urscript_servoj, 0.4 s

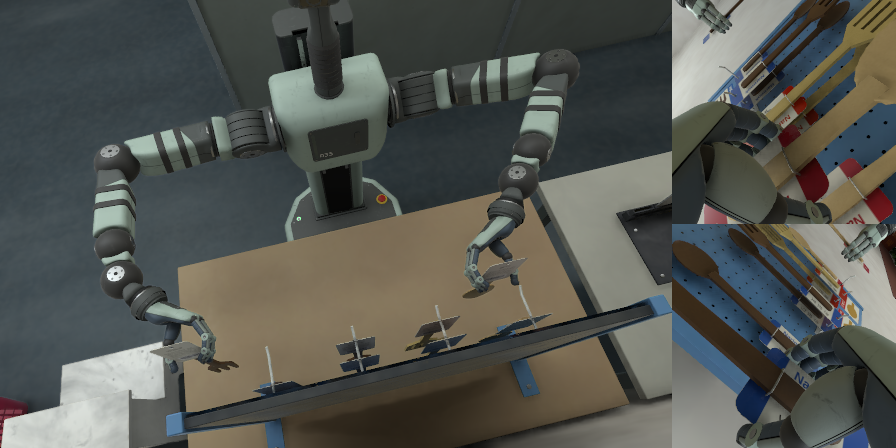R joints 160 79 30 96 9 -30 -165, 578 -365 308, 99 5 -14, -5 100 1, 46, tips 13 7 105, 18 68 105, 4 62 104, -10 64 101. L joints 141 67 50 118 6 3 -154, 573 192 314, 99 -4 -13, 3 100 -3, 47, tips 12 -5 105, 18 -67 105, 3 -63 105, -10 -65 101. Torso joints 620. Base. Camera 722 -81 1044, -42 3 -91, 22 97 -7
servoj([2.7917, 1.3836, 0.5192, 1.6833, 0.1494, -0.5273, -2.8871]) # right
rq_move(110) # right
set_thumb([0.013, 0.007, 0.105]) # right
set_index([0.018, 0.068, 0.105]) # right
set_middle([0.004, 0.062, 0.104]) # right
set_ring([-0.010, 0.064, 0.101]) # right
servoj([2.4642, 1.1732, 0.8803, 2.0536, 0.1063, 0.0475, -2.6924]) # left
rq_move(106) # left
set_thumb([0.012, -0.005, 0.105]) # left
set_index([0.018, -0.067, 0.105]) # left
set_middle([0.003, -0.063, 0.105]) # left
set_ring([-0.010, -0.065, 0.101]) # left
set_torso([0.620])
set_base([0.000, 0.000, 0.0000])

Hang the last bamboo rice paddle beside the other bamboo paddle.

servoj([2.7955, 1.3852, 0.5190, 1.6856, 0.1533, -0.5258, -2.8884]) # right
rq_move(158) # right
set_thumb([0.012, 0.022, 0.104]) # right
set_index([0.017, 0.060, 0.104]) # right
set_middle([0.003, 0.060, 0.104]) # right
set_ring([-0.010, 0.062, 0.101]) # right
servoj([2.4246, 1.1310, 0.8724, 1.9468, 0.0618, -0.0140, -2.7032]) # left
rq_move(154) # left
set_thumb([0.013, -0.019, 0.104]) # left
set_index([0.018, -0.057, 0.104]) # left
set_ring([-0.010, -0.062, 0.101]) # left
set_base([0.000, 0.000, -0.0001])
